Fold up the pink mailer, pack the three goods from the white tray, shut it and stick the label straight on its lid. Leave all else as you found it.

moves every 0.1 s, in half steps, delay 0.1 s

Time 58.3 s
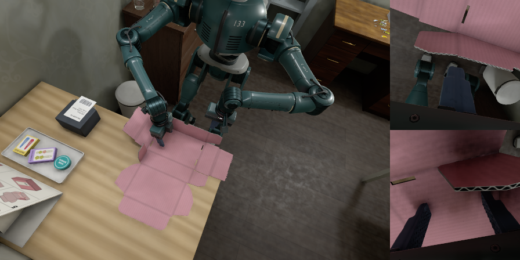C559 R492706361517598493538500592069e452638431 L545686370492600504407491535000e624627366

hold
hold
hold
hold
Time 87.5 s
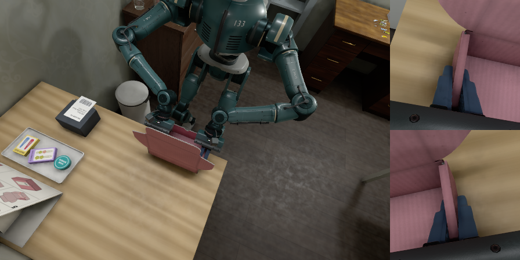C559 R479702350475577442407498537009e446641437 L532701331479578441407501536009e616639365

L498536496
L498550496
L500560496
L501564497
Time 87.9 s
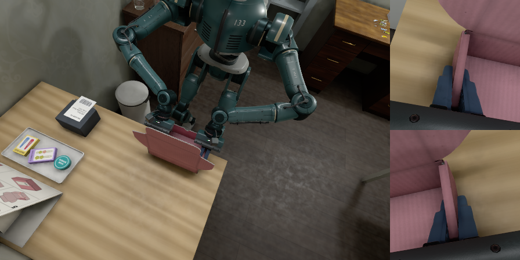C559 R479702350475577441407498537009e446641437 L532701331478578441407501536010e616640366

L501560497
hold
hold
hold
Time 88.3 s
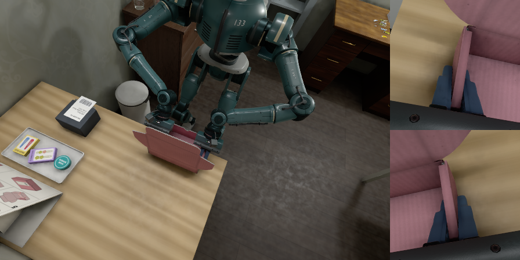C559 R479702350475577441407498537009e446641437 L532703331478578441407502536009e615640366

R499516503504498498505 L500526500503500496505
R498504505 L499506503
R486488522504500498500 L488486517503502496500
R473468542504502500500 L473468533503504496500
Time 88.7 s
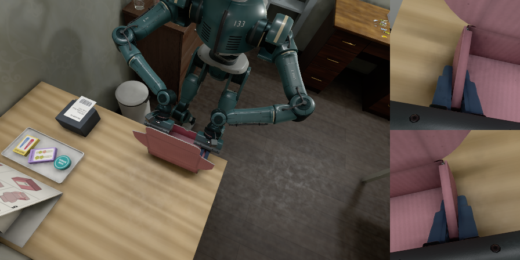C559 R478702350476578442407498536009e444641439 L532703331479578441407502536009e615640365

R469454550503504501500 L466452541501504497500
R470456552502504499500 L469454541500506500500
R470458550500504500500 L468458540500506500500
R471460547501504502500 L469460537
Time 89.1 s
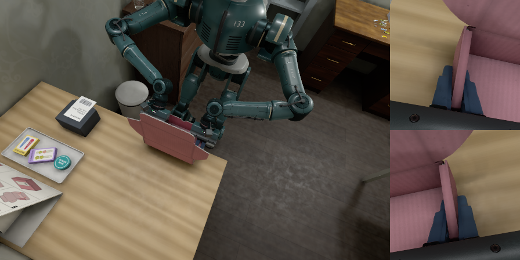C559 R473693361475578443408499540009e436635448 L525694340477579443408502539009e610636364

R481476529 L483474524499502498500
R493492512
L502502499
L501502497
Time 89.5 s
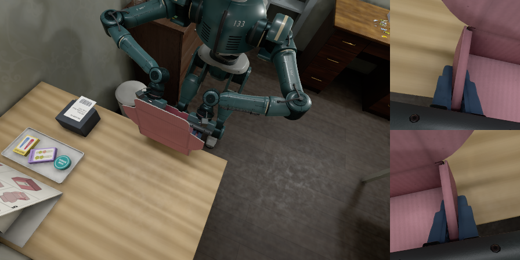C559 R470689366474578444409498541009e434633451 L522690344476579443409502541009e608635364

B501500501
B508497509
B521493525
B537489543
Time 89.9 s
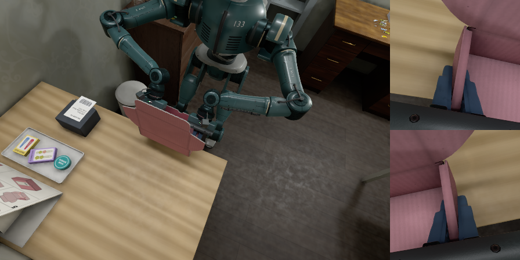C559 R470688361475578443408498538009e432633444 L523689341478579442408502538009e609635363

R498504496 B549486556
B556485563
B556485564
R500500500 B552486560
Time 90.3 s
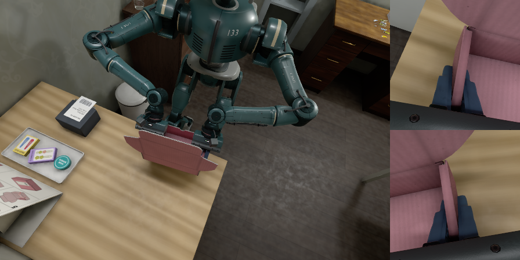C559 R478689329485578440402498522009e425633405 L533690318488579440402502521009e614635356

B541488548
B528492533
B513496515
hold
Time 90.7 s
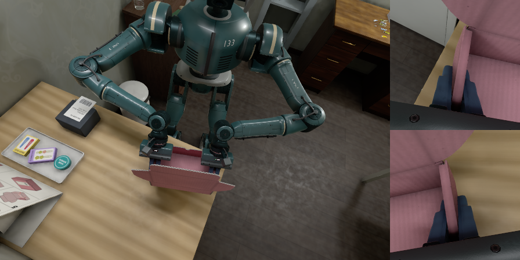C559 R485689311492579439401498511009e425633383 L541690306495579439401502511009e617635352

hold
hold
hold
hold
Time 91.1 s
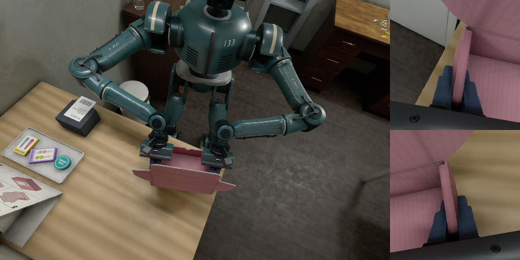C559 R485689312492578439401498511009e425633382 L541690307495579439401502511009e617635352

hold
R500504500500500500500 L500504500500500500500
R500516500e500516500 L500516500e500516500
R500532500e500532500 L500534500e500534500
R500546500e500544500 L500546500e500544500
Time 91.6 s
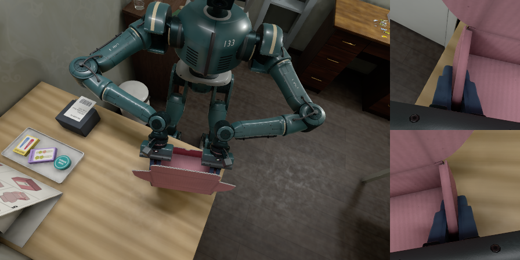C559 R484691312492578439401498511009e425637382 L541692307494579439401502511009e617638352

R500546500e500544500 L500546500e498544500
R500542500e500542500 L500542500e498540500
R500528500e500532500 L500530500e498534498
hold
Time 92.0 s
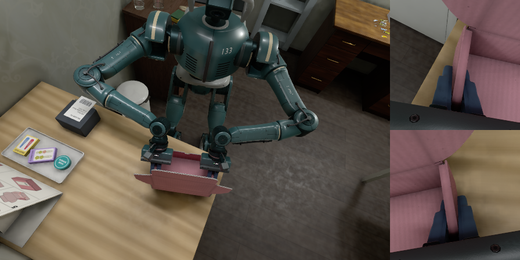C559 R484700312492578439401499511009e425644382 L541701307494579439401502511009e617645352

hold
hold
hold
hold
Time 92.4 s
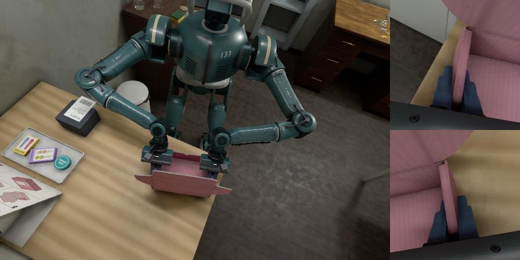C559 R484701312492578438401498511009e425646382 L541702307494579439401502511009e617647352

R500508500500500500490 L500508500500500498490
R500514500500500500521 L500514500500500500521
R500512500 L500512500
hold
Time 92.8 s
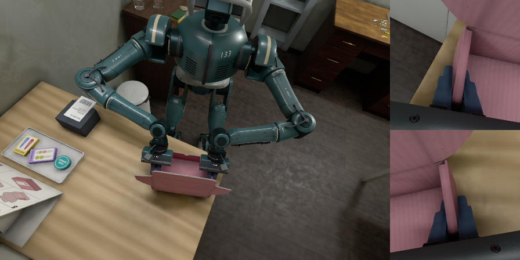C559 R484702312492578438401499512010e425646382 L541703307494579439401501511010e617648352

hold
hold
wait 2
L500500500
R500494502 L500494502
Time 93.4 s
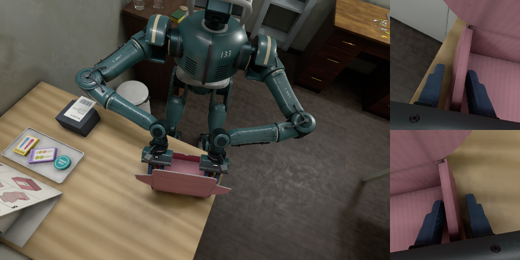C559 R484703312492579439401499511030e425647382 L541704307494579439401502511030e617648352

R503470522 L501470522
R506444542 L504444542
R505430554 L504430556
R497430553500502500540 L505434552502496500510
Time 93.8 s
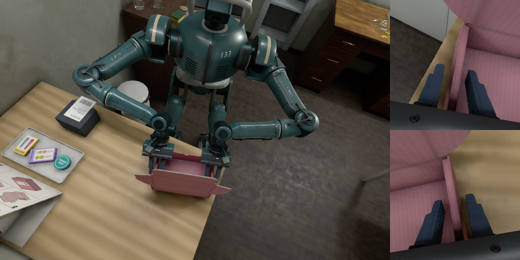C559 R486693319492578438401499511030e422642384 L541694314494579439401501511030e619644352

R460438536506516497540 L515454532513478508500
R417446515509530493540 L524476513526458517500
R390456505511538490538 L531486502533446520500
R381466504511540488500 L529486502533442520500
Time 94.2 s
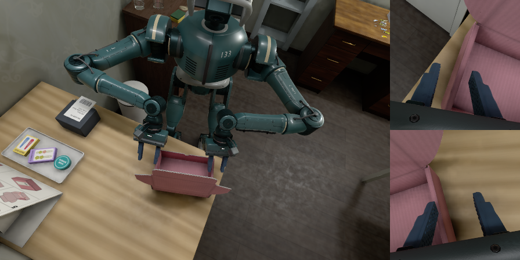C559 R471681324485582444404502529058e414637392 L546687318501587451401492485040e620641353

R382486506511538488500 L529486502531442520500
R380500508511540490500 L529486502529440518500
R382512510511538490500 L527486502528440516500
R380516508511540490500 L527484502528438516500
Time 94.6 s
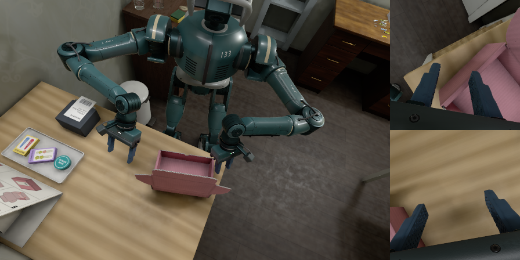C559 R446680327478587456417506555078e407636405 L552684319505596473419488443040e621641353

R382518508511538490500 L527484502528440514500
R382518510511538490500 L527484502530438512500e508486503
R380518510511540490500e486498532 L527484502530438512500e510478503
R380516510511540490500 L527482502528436510500
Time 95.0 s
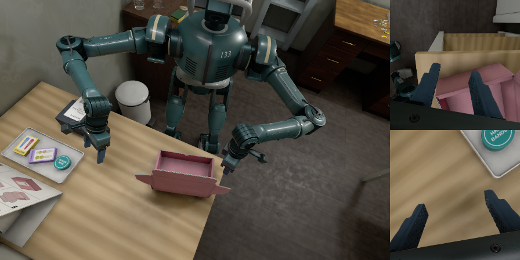C559 R421684329474592470436507577078e403637413 L558681319503600496453498412040e622639353

R384514510511538490500 L525484503527438508500e513486504
R386518510511538488500e497500506 L522484501529438508500e511480507
R382518510511540488500e500504498 L522480499531436508500
R384518510511538490500e502504488 L522478499531436506500
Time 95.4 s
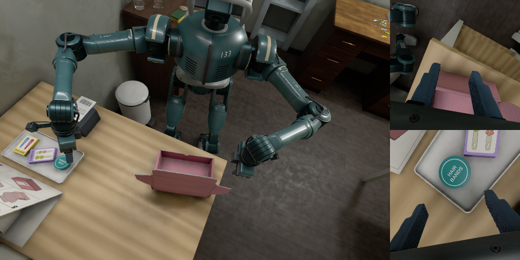C559 R400687331475595483457505590078e402637415 L562678320496599515491514401040e624637354

R386516510511538490500 L518476498531438506500
R392514507509536493500e508498483 L515474494533438504500e505480503
R430510506505524495500e510502472 L511474490535438503500e500478500
L506472485533440504500e495486497
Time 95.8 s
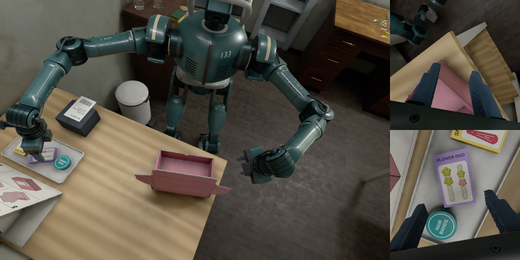C559 R377691334479598496483501598078e404637411 L566673319482593533534537414040e625635355

L502472486535442503500
R500498498 L498472484536442501500
L494472483538442501500
L491472481538444501500
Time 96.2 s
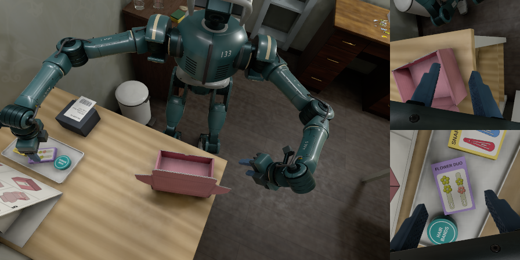C559 R376691334479598497484500599078e405637409 L565666315462581545567558453040e623633354

R502500500 L491470479541446502500
L491470479543446502500
L491472479543448502500
R500500500 L491470477543450502500
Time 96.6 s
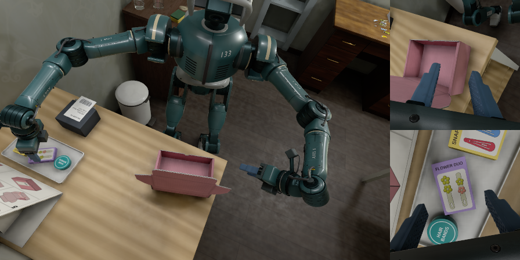C559 R376691334479598496484500599078e405637409 L564660311445568549576565495040e622634353

L489470477545452504500
L489470475547452506500
L484472474547454506500
L482474474547456508500
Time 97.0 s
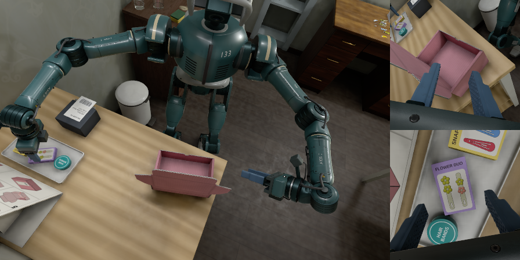C559 R376691334479598496484500599078e405637409 L561653305425548545566558548040e621636353

L476480475548458510500
L474484475550460509500
L471486478552462511500
L467488480550464513500
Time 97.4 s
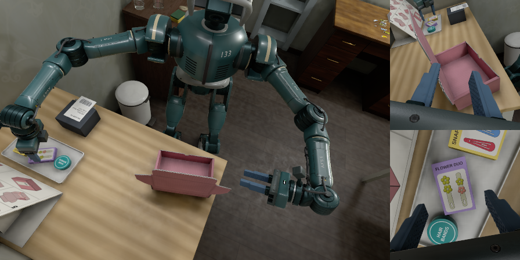C559 R376691334479598496484500599078e405637409 L555650300411529534543538582040e623640354

L467494480551466515500
L469494480551468517500
L469494480551472521500
L473494481547474520500
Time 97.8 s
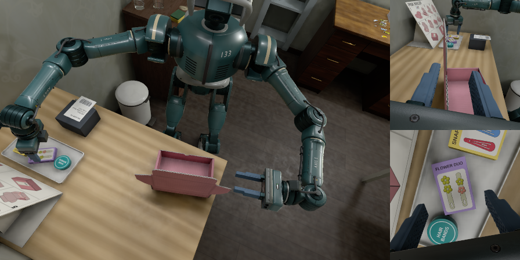C559 R376691334479598496484500599078e405637409 L548648296402508519519507598040e627646356

L482498488530484512500
hold
L500500500502500502500
hold
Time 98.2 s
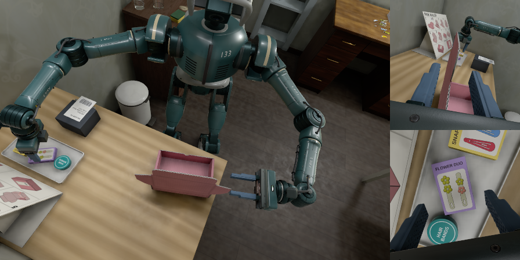C559 R376691334479598496484500599078e405637409 L546648295401500512512495599040e628648358

hold
hold
R500500502
R500498502 L500498502
R498498502
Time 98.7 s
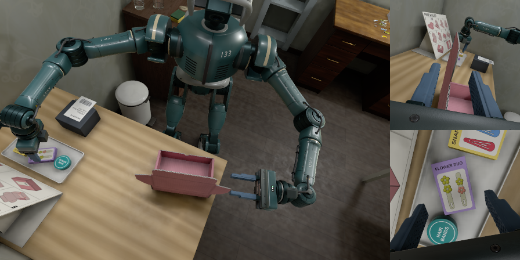C559 R376691334479598496484500599078e405637409 L546648295401500513513494599040e628648358

L500498502
hold
hold
E496500
E476500
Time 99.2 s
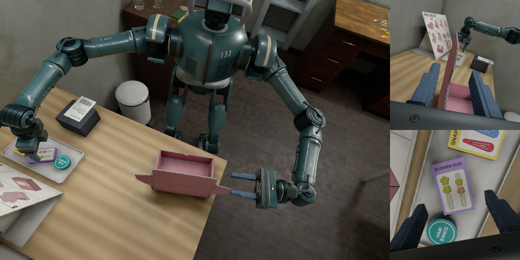C559 R376690334479598496484500599078e405637409 L546648295401500513513495599040e629648358

E446500
E419500
E408500
E420500
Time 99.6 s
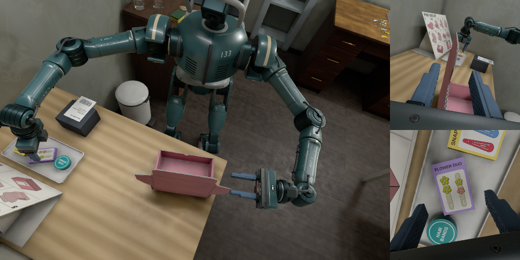C559 R376690334479598496484500599078e405637409 L546648295401500513513495599040e629648358

E449500
hold
hold
hold
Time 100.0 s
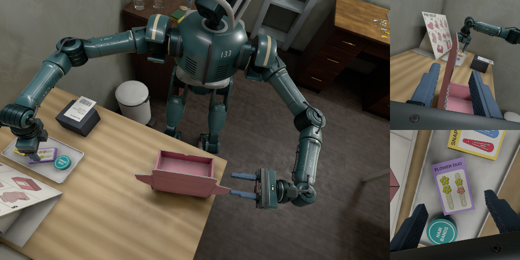C559 R376690334479598496484500599078e405637409 L546648295401500513513495599040e629648358

hold
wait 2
R492524498
R485548496500498500500
R485554496
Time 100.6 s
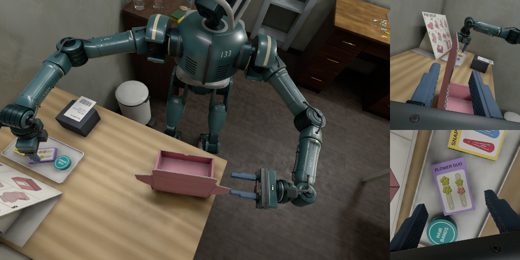C559 R375693334479598496484500599078e405639408 L546648295401500513513495599040e629648358

R489544498
R490538499
R492534498
R496522498
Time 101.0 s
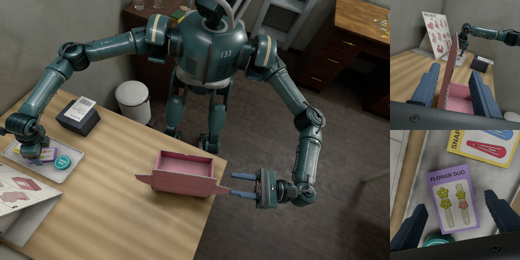C559 R372703334479598496483500599078e406642407 L546648295401500513513495599040e629648358

R500508500
hold
R498498501500500500497
hold
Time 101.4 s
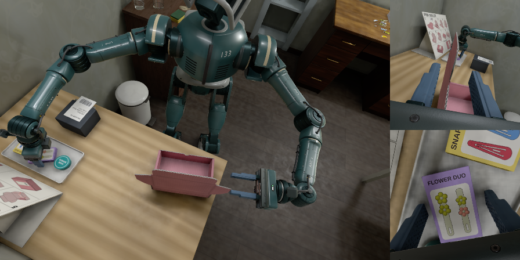C559 R372705334479598496483500599078e406642407 L546648295401500513513495599040e629648358

R500500500500500500497
R502500499500500500497
R502500499500500500497
R500500500500500500497
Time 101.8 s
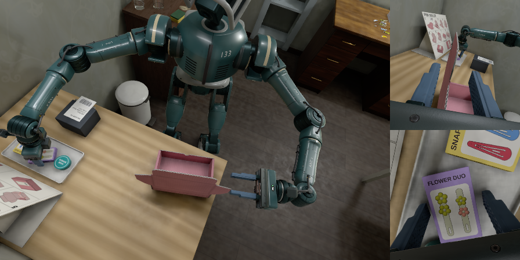C559 R372705334479598496483500599070e406642407 L546648295401500513513495599040e629648358

R500500500500500500497
R500500500500500500497
R500500500500500500497
R500500500500500500497
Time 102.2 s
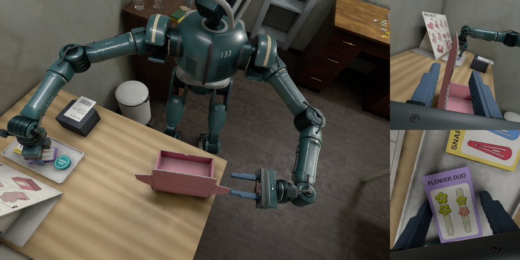C559 R372705334479598496483500599066e406642407 L546648295401500513513495599040e629648358

R500500500500500500497
R500500500500500500497
R500500500500500500497
R500500500500500500497
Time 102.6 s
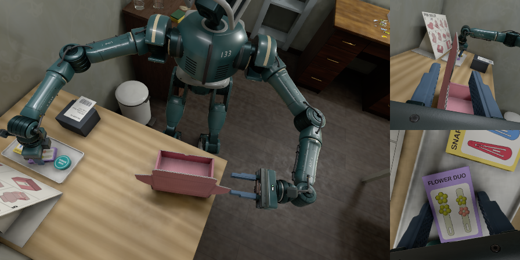C559 R372705334479598496483500599058e406642407 L546648295401500513513495599040e629648358

R500500500500500500497
R500500500500500500497
hold
R500500500500500500497
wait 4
R500498500
R500484500
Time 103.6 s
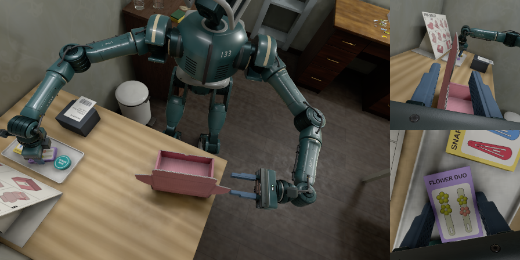C559 R372705334479598496483500599055e406642407 L546648295401500513513495599040e629648358

R500466500
R500458500
R500460500
R500474500
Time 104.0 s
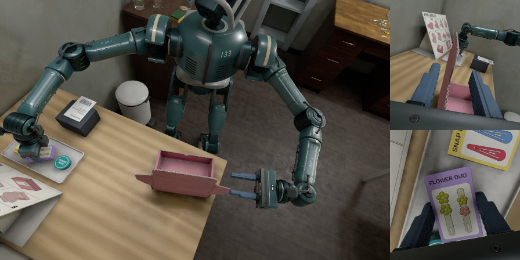C559 R372698334479598496483500599055e406640407 L546648295401500513513495599040e629648358

hold
hold
hold
R516462499500490500500
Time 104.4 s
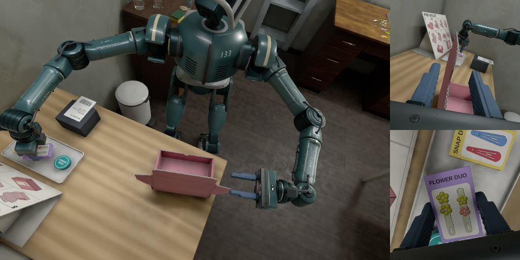C559 R372696334479598496483500599055e405639407 L546648295401500513513495599040e629648358

R537430497500478500500
R570440494500474500500
R600478491500474500500
R614496491500472500500
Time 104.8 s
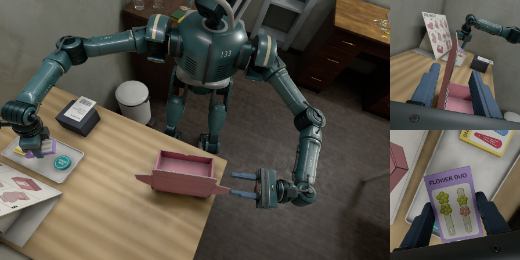C559 R386686332480598493467500594055e404636410 L546648295401500513513495599040e629648358

R617498492502472499500
R617498492502474499500
R619500491502474499500
R617500492500474500500
